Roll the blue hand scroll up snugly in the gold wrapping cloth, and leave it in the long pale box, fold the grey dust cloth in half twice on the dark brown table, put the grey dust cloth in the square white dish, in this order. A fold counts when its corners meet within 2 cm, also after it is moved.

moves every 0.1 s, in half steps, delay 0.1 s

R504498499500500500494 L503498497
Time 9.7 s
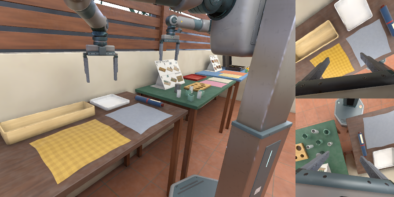C519 R543529553500600500412500453128e626466571 L445549452500600500588500547128e453459369

R510502496500508500500
R522510494500520500488
R539520487500538500500
R556530482500554500486
R571538477500568500500 L504496499
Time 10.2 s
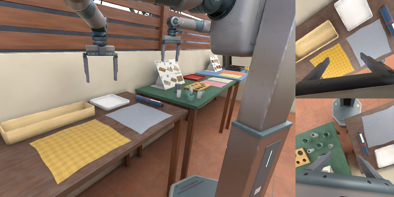C519 R547532552500600500405500469096e630468572 L445549452500600500588500547128e453459369

R578544476500576500487
R582546475500582500500
R582546475500584500486
R584546474500584500500
R582546472500584500487
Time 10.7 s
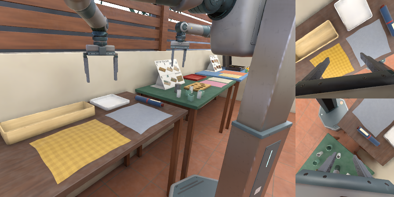C519 R563541547500600501403500524069e644476573 L445549452500600500588500547128e453459369

R582548472499584501500
R584546474499584501488
R582546475500582500500
R578544476499578499494
R566538479499568499500
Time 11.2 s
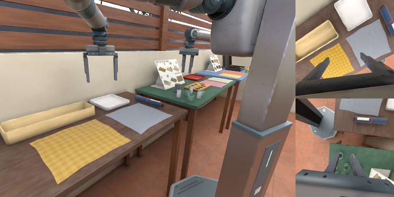C519 R579551542500600500432499574038e659485572 L445549452500600500588500547128e453459369

R552530483499554499500
R535518488500534500500
R520508493500518500500
hold
hold
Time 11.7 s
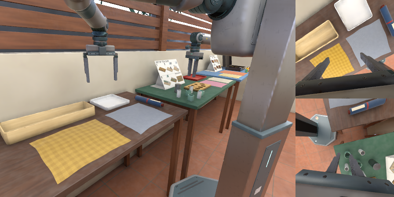C519 R586555540500600500453500588038e665489571 L445549452500600500588500547128e453460369

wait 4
R504498499
hold
hold
R504498499
hold
hold
hold
L504500499500502500500
L507504502501504499500
L511512506503508497500
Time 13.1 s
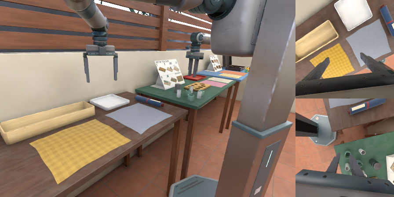C519 R586555540500600500453500588038e666489571 L445549452500600500589500546128e453460369

L516522510503514495500
L523532514503520495500
L530540519503526492500e498558515
L538548528505532490500e497564521
L543552537506540489500e495564528
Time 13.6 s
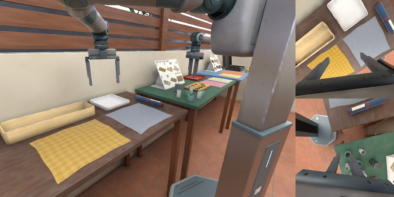C519 R586555540500600500453500588038e666489571 L449555454505600502593495535128e452468371

L552558547509546489500e496574535
L562562558511552488500e496578546
L571564565513558488500e498584555
L579564574513564488500e497582566
L585562585515570490500e498582579
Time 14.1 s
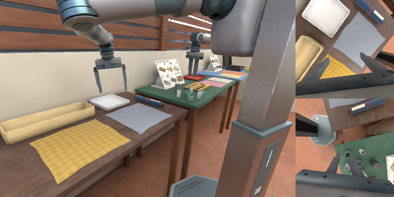C519 R586555540500600500453500588038e666489571 L460567465515599505599485500128e452483380

L592556592516576491500e497574593
L596550599519580494500e498566603
L599544602519584497500e499558613
L600538604520588498500e499548623
L599532602520590501500e500534630
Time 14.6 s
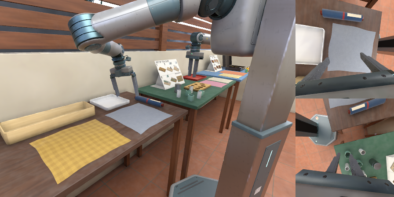C519 R586555540500600500453500588038e666489571 L478579484523597505583483447128e451496401

L594524601520592504500e504524635
L589516598519592507500e507512638
L582510593516592510500e510502638
L575506585515590511500e513492635
L565502579515588514500e515482628
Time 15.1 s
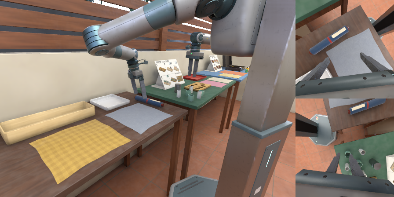C519 R586555540500600500453500588038e666489571 L497584504523597502533494406128e453499428

L552498571513584515500e518474623
L543494564510578518500e518466614
L533492559507572517500e520462608
L525490553507566517500e521460596
L517490546506560516500e520460583
